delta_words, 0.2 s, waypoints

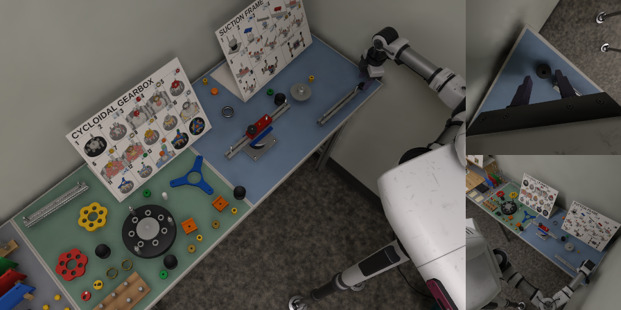R 519 1186 924, 0 100 0, 10 0 -99, 47. Base. Camera 1227, 1 89 45, 100 -1 0

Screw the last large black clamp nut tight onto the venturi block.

R right 4 down 20 near 1 tipaway 0
